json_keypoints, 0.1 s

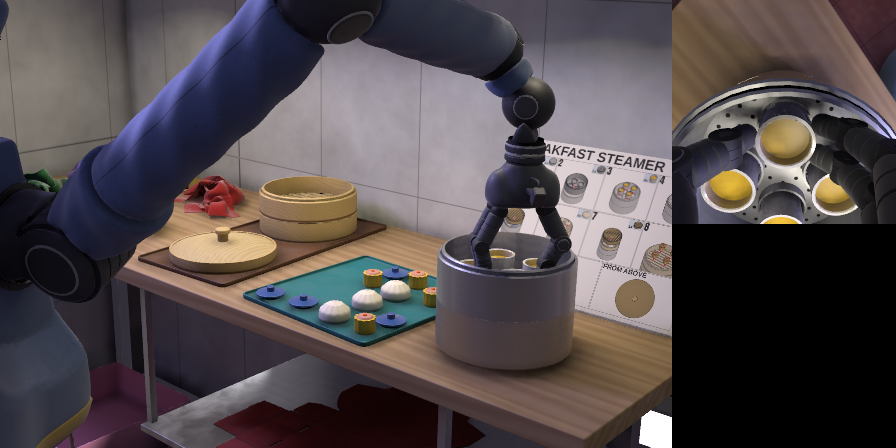R 392 -807 963, -1 1 -100, -42 91 1, 47, tips 0 -36 177, 15 34 178, -15 34 178. Base. Camera -1017 -1061 1455, 89 35 -28, 37 -93 0
{"arm": {"points": [393.0, -808.4, 1082.8, 406.1, -837.7, 962.5, 378.1, -776.8, 963.2], "thumb": [0.0, -35.8, 176.7], "index": [15.2, 33.9, 178.1], "middle": [-15.2, 33.5, 178.1]}, "base": [0.0, 0.0, 0.000]}

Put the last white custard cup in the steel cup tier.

{"arm": {"points": [395.1, -807.8, 1093.7, 409.2, -839.2, 973.3, 379.1, -774.0, 974.2], "thumb": [0.0, -36.9, 176.7], "index": [15.2, 36.6, 178.1], "middle": [-15.2, 36.2, 178.0]}}
